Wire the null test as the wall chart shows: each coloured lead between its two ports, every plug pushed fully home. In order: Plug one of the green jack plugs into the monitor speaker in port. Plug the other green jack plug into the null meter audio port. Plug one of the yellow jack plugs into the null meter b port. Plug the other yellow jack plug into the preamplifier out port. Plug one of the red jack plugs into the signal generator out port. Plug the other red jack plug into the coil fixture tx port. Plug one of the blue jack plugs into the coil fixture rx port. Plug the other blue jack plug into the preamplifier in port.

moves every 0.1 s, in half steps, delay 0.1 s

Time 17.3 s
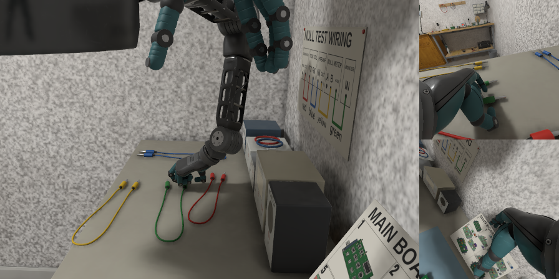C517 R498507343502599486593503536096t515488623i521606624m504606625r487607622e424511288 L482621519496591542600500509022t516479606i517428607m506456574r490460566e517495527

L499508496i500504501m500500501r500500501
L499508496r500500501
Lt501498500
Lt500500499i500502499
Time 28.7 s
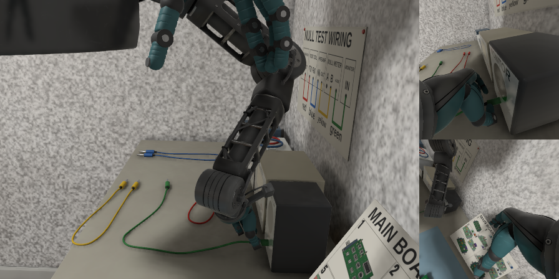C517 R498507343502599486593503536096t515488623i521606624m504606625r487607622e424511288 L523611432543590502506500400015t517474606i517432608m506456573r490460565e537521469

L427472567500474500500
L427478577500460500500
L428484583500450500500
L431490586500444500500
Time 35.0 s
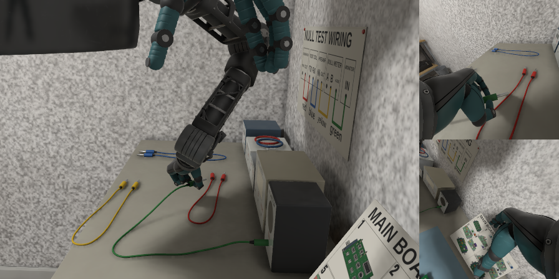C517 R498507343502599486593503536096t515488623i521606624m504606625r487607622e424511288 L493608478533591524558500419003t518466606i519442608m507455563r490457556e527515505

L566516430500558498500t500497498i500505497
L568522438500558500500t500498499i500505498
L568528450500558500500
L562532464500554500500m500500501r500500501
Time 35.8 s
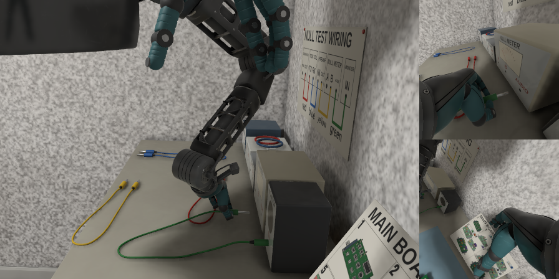C517 R498507343502599486593503536096t515488623i521606624m504606625r487607622e424511288 L516618461542591499499500400003t518467606i518442608m507455564r490457557e532520491

L504504499500500500500t500498499i501505498
Lm500500501
Lr500500501
Li501505497
hold
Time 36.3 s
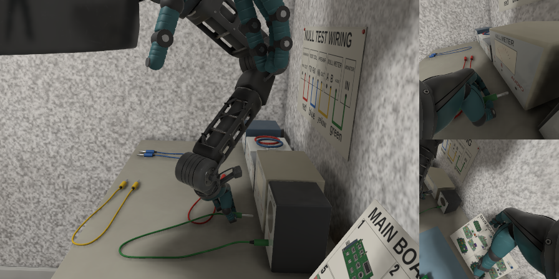C517 R498507343502599486593503536096t515488623i521606624m504606625r487607622e424511288 L516618461542591499499500400003t518467606i518442609m507455564r490457557e532520491

hold
L504498501
L510496500500498500500
L514494499500496500500
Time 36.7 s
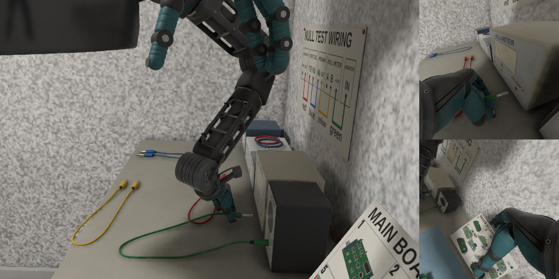C517 R498507343502599486593503536096t515488623i521606624m504606625r487607622e424511288 L517618461542591499499500400003t518467607i518442608m507455564r490457557e532519491

L516494499500496500500
L514496499500496500500
L514500499
L512500500
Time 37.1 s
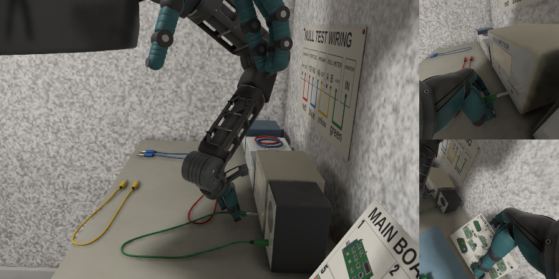C517 R498507343502599486593503536096t515488623i521606624m504606625r487607622e424511288 L520617461542591501502500400003t518467607i518442608m507455564r490457557e533518492

L512500500
L510500500
L510500500
L508498500
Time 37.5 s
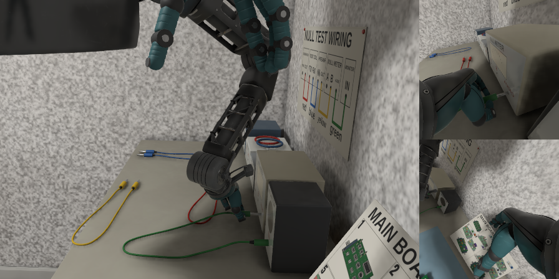C517 R498507343502599486593503536096t515488623i521606624m504606625r487607622e424511288 L522617461542591501502500400003t518467607i518442608m507455564r490457557e533517492

L508498500
L506498501
hold
L502498500
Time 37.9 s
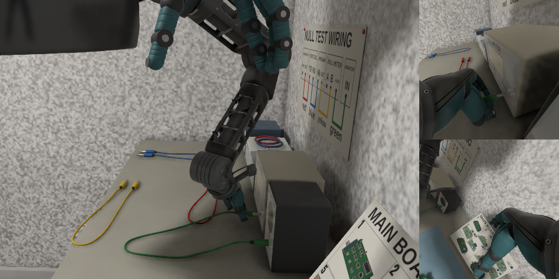C517 R498507343502599486593503536096t515488623i521606624m504606625r487607622e424511288 L524617461542591501502500400003t518467606i518442608m507455564r490457557e534517492

hold
hold
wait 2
L502500500t500495497i501507496m500500501
L506500501t501493496i502509495m500501500
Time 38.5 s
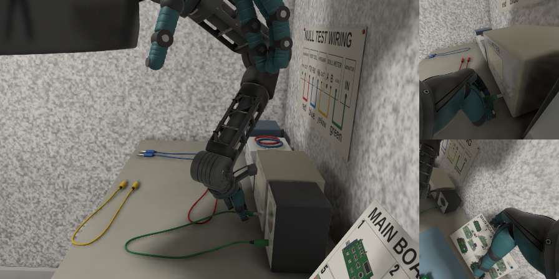C517 R498507343502599486593503536096t515488623i521606624m504606625r487607622e424511288 L524617461542591501502500400003t518467606i518442608m507455564r490457557e534516492

L510500500t501492496m500500499
L512500500t501492496i502510495r500500499
L514500499t502490495i502511494
L516498501t502488494i502513493
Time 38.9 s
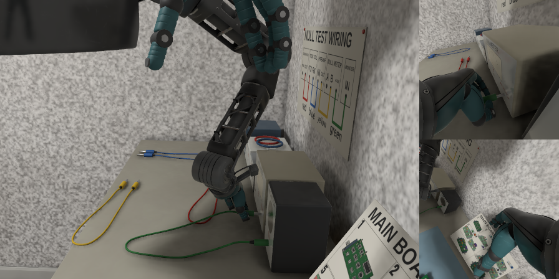C517 R498507343502599486593503536096t515488623i521606624m504606625r487607622e424511288 L525617461541591501502500400002t517466606i519442608m507455563r490457556e534516493

L518498501t502487493i502514492
L522498498t503485492i502516490
L524498497t504483491i502517489
L524498499t504483490i503518488
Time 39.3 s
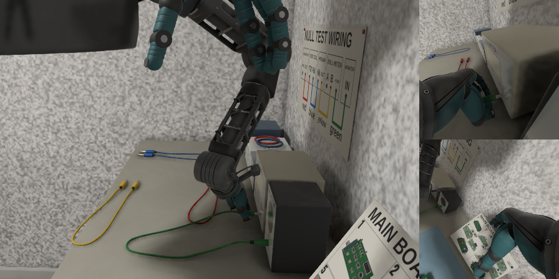C517 R498507343502599486593503536096t515488623i521606624m504606625r487607622e424511288 L526617461542591501502500400002t516466606i519443608m507455563r490457556e534515493

L520498500i504518489
L523498502500498498500
L527498501
L529498501
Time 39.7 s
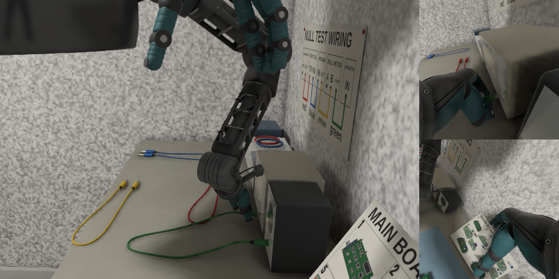C517 R498507343502599486593503536096t515488623i521606624m504606625r487607622e424511288 L527617461541591501502500400002t515465605i518442608m507455563r490457556e534515493

L531498500499500496500
L533498502
L529498501
L527498501
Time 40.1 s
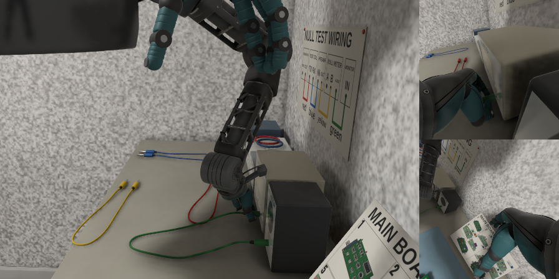C517 R498507343502599486593503536096t515488623i521606624m504606625r487607622e424511288 L530617461542591500502499400002t515465606i518443608m507455563r490457556e535515493

hold
L523498502
hold
hold
L510500500t504488494i503513493
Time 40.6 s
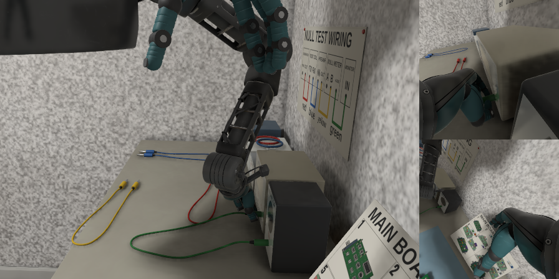C517 R498507343502599486593503536096t515488623i521606624m504606625r487607622e424511288 L530617461542591500502499400002t515465605i518442608m507455563r490457556e535514493

L500500500t501496498i501504498
L498500500t500501500i500499500
Lt500504500i500497500
Lt499506500i499494500m500500501
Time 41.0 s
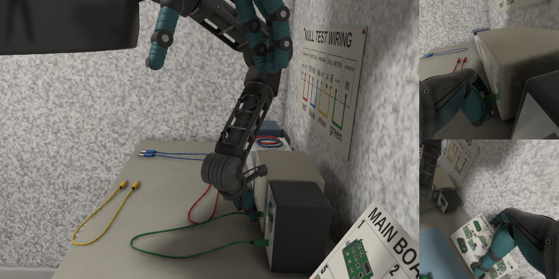C517 R498507343502599486593503536096t515488623i521606624m504606625r487607622e424511288 L530617461543590501502499400005t515467606i518440608m507455563r490457556e534515493

L498496502t500502500i499497500m500501503r500501503
L490490502t500508500i499491499m500501505r500502505
L480482502t499516505i497482504m500500506r500502506
L464476505t500518513i498475516m500500506r500501505
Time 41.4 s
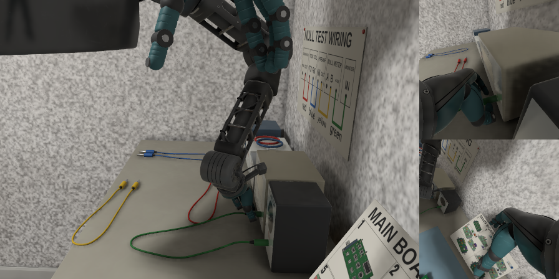C517 R498507343502599486593503536096t515488623i521606624m504606625r487607622e424511288 L527615461543590500502499400026t514481609i516424611m507456569r490459561e534514494

L447470512500498500500t500518516m500500505r500501505
L429468524500490500500i500492508m500501504
L415470533500478500500
L407476538500464500500r500500501
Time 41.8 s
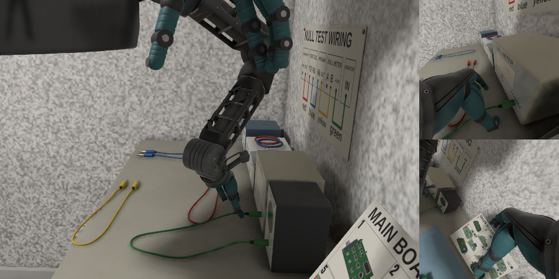C517 R498507343502599486593503536096t515488623i521606624m504606625r487607622e424511288 L515609466543590503510499400047t515495623i515411624m507457574r490460565e532515498

L406482540502454500500
L407488544502450500500
L407492546500450500500
L409496546500450500500
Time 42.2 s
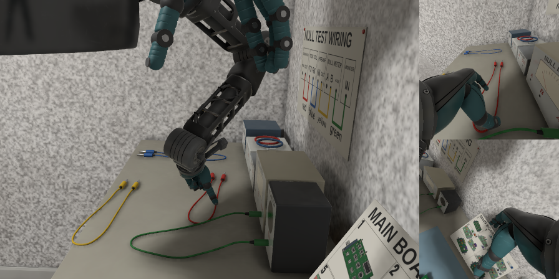C517 R498507343502599486593503536096t515488623i521606624m504606625r487607622e424511288 L495606475540590517542499409046t515495623i515411624m507457574r490460566e527517503

L409498548500450500500
L409500548500450500500
L410500550500450500500
L412502549500450502500
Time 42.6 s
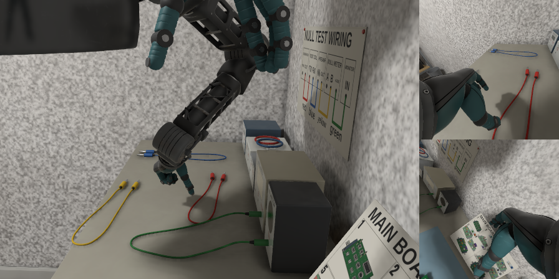C517 R498507343502599486593503536096t515488623i521606624m504606625r487607622e424511288 L474606487530590531574498433046t515495623i515411624m507457574r490460566e522517510

L412504549500450502500
L412506551500450500500
L414508549500450500500
L427512542498450500500
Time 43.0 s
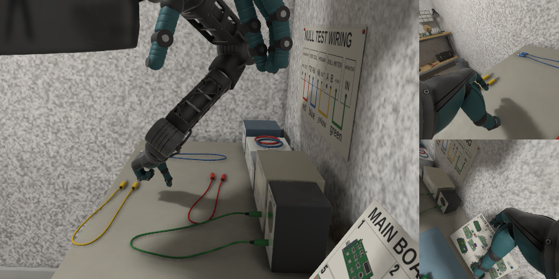C517 R498507343502599486593503536096t515488623i521606624m504606625r487607622e424511288 L455608498517590540593499463046t515495623i515411624m507457574r490460566e517513518

L443516533498450500500
L464518523498458500500
L478518514498468502500
L491512506498482502500
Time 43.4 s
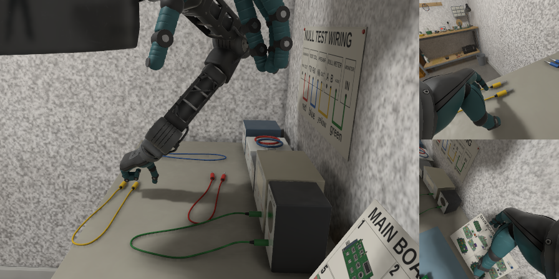C517 R498507343502599486593503536096t515488623i521606624m504606625r487607622e424511288 L448611502506591542599499488046t515495623i515411624m507457574r490460566e514509522

L498506502500494500500
hold
hold
hold
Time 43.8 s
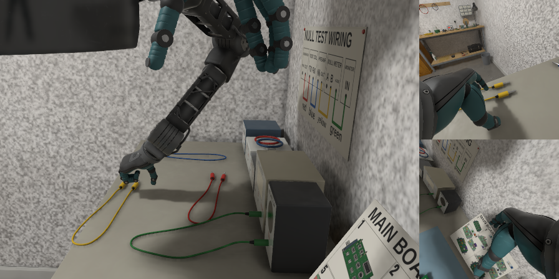C517 R498507343502599486593503536096t515488623i521606624m504606625r487607622e424511288 L448612502505591542600499491046t515495623i515411624m507457574r490460566e514508522

L501500514
L499502529500500502500
L500510545
L501520547500502502500
L501530536
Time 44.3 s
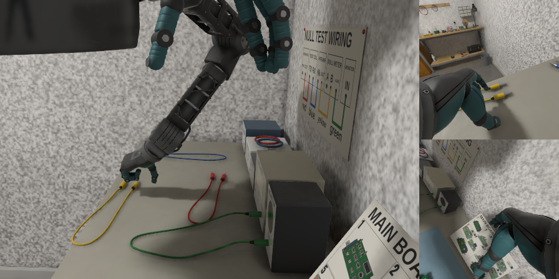C517 R498507343502599486593503536096t515488623i521606624m504606625r487607622e424511288 L448614508505590542600499491046t515495623i515411624m507457574r490460566e514506524

L502532520
L501526506
L502516502
L512508498
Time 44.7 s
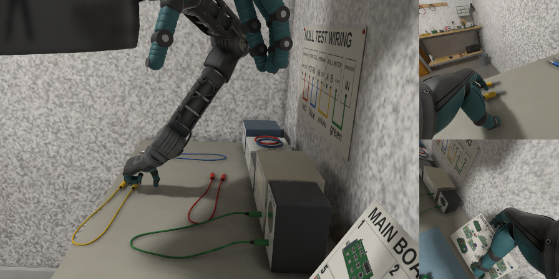C517 R498507343502599486593503536096t515488623i521606624m504606625r487607622e424511288 L448620512504590542599500490046t515495623i515411624m507457574r490460566e513509523

L526504497
L532502498
L526500499
L508498500
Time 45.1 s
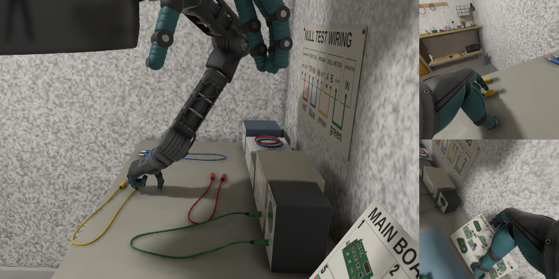C517 R498507343502599486593503536096t515488623i521606624m504606625r487607622e424511288 L453620512504590542599500490047t515495623i515411624m507457574r490460566e514507523

L494498501t501499498i500503496
L482498501t501496499i500503500
L478496502t501490500i501510500m500500498r500500498
L482498501t500498497i500503494m500499500r500500501
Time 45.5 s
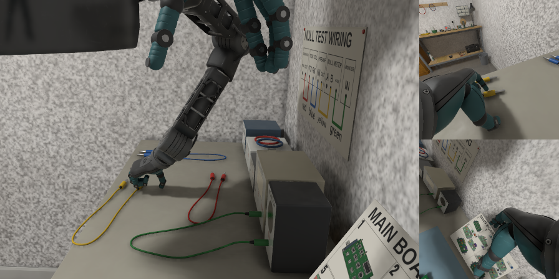C517 R498507343502599486593503536096t515488623i521606624m504606625r487607622e424511288 L451619512504590542599500490040t515491622i515415623m507457574r490460566e514508523

L488500502t500500493i500501492r500500501e503504495
L493504503t499502493i499498492r500500501
L495504505t499498492i500502493
L493504507500500502500t500496492i501504493
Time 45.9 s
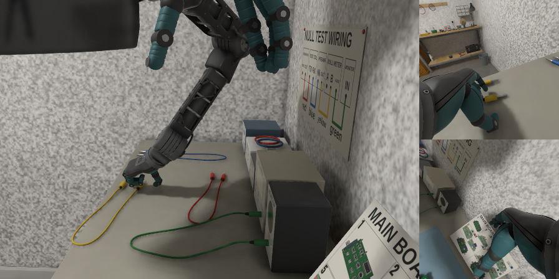C517 R498507343502599486593503536096t515488623i521606624m504606625r487607622e424511288 L449620513505591542599500490038t515490616i515418614m507456574r490460566e514509523

L493502505t501495493i501504495
L494502503t501495495i501504497
L494502503t501496497i501504499
L496504503t501496499i501504500
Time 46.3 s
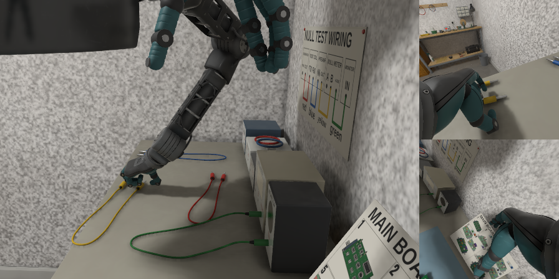C517 R498507343502599486593503536096t515488623i521606624m504606625r487607622e424511288 L448621514504590542599501490028t516483607i516424607m507456574r490460566e514509522

L496504501t500498499i500502499
L496506499t501492498i501508497m500501498r500500498
L496508499t500496500i500505500m500501500r500500499
L496508499r500500501
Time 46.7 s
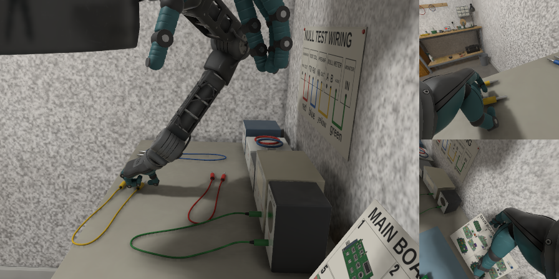C517 R498507343502599486593503536096t515488623i521606624m504606625r487607622e424511288 L447622514504591542599501490018t517477606i517431606m507457573r490460565e513511522

L498508498t500500501i500501502r500500501
Lt501497500
Lt500499500i500502500
Lt500495498i501506498m500500498r500500498
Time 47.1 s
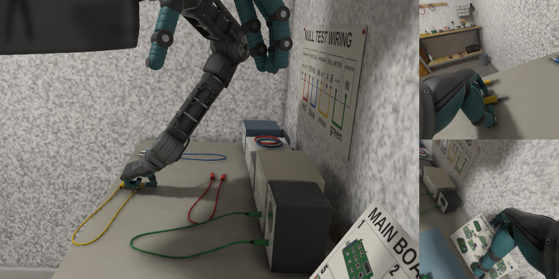C517 R498507343502599486593503536096t515488623i521606624m504606625r487607622e424511288 L446623514504590542599501490016t517475606i517432608m507457574r490460566e513512521

Lt500498500i500501500m500499501r500499500
Li500498500r500500501
L500506500498508498500t500501501r500500501
L498512502498514498500
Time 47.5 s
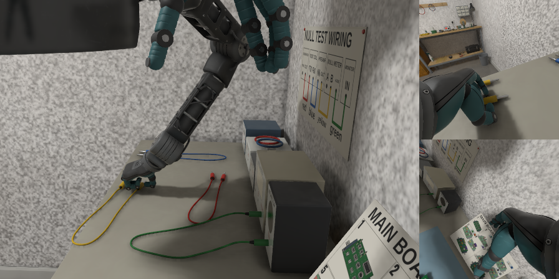C517 R498507343502599486593503536096t515488623i521606624m504606625r487607622e424511288 L447623514505591542599500488014t517473606i517433607m507456575r490460566e513512521

L496514501500516500500
L498510500500512500500
L500506500
L500502502500502500500
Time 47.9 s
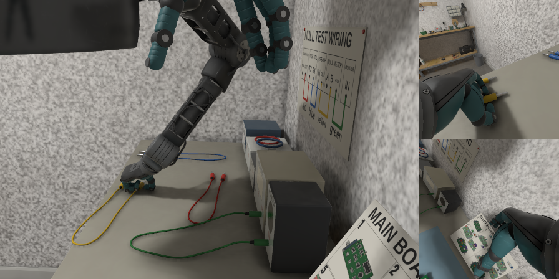C517 R498507343502599486593503536096t515488623i521606624m504606625r487607622e424511288 L446625514508591541598500480015t517474606i517432607m507456575r490460566e512515520

hold
Lt500495500i500504500
hold
Li500504500
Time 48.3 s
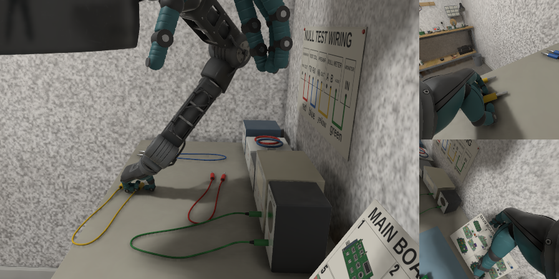C517 R498507343502599486593503536096t515488623i521606624m504606625r487607622e424511288 L446625514509591541598500479012t517472606i517434607m507456575r490460566e512515520

Lt500498500i500504500
Li500504500
Lt500503500i500504500
Li500505500
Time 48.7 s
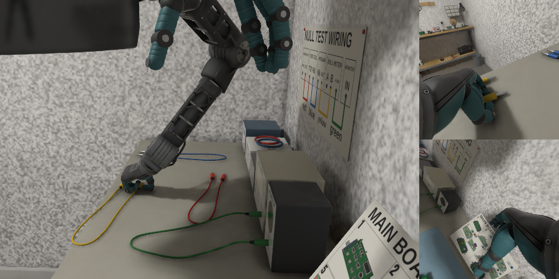C517 R498507343502599486593503536096t515488623i521606624m504606625r487607622e424511288 L446625514509591541598500479006t517469606i518439608m507456574r490460566e512515520

hold
Li501505500
Li501505500
Li500501500
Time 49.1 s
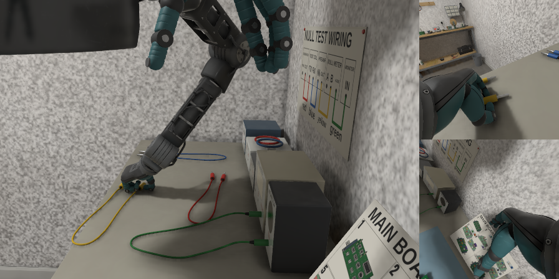C517 R498507343502599486593503536096t515488623i521606624m504606625r487607622e424511288 L446625514509591541598500479007t517472606i519444608m507456575r490460566e512515520

Lt500496499i500502498m500500499r500500499
Lt501493498i501504497m500500497r500500497
Lt501491497i502507496
Lt500496498i501505497m500500497r500500497
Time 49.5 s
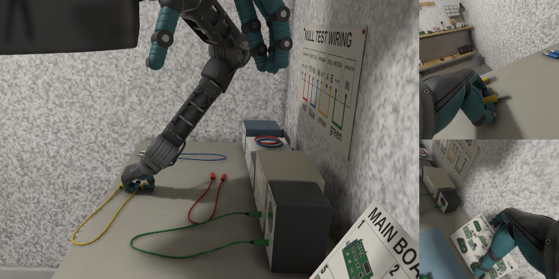C517 R498507343502599486593503536096t515488623i521606624m504606625r487607622e424511288 L446625514509591541598500479004t518469606i519444608m507456573r490460564e512515520

Lt499500499i500503498m500500497r500500497
Lm500500497
Lm500500497r500500497
Lm500500497
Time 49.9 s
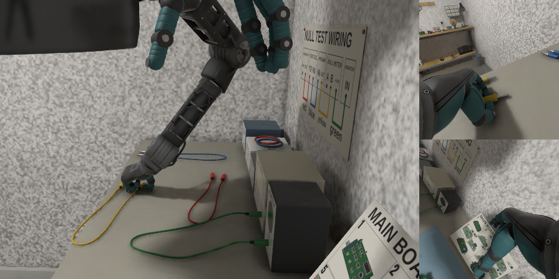C517 R498507343502599486593503536096t515488623i521606624m504606625r487607622e424511288 L446625514509591541598500479004t518469606i519443607m507456569r490460560e512515520

L500494498
L500482498t500499499m500500497r500499498
L507466497500506500500
L517452493500518500500
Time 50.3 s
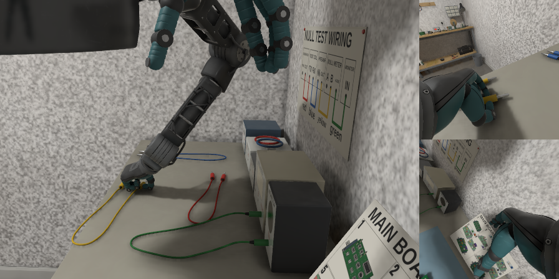C517 R498507343502599486593503536096t515488623i521606624m504606625r487607622e424511288 L446623514509591541598500479004t518469606i519443607m507456566r490459558e513513521

L535444481500532500500
L557442467500544500500r500499500
L579452454500552500500t500498499i501505498m500499499r500499499
L592468448500554500500t500497498r500499499
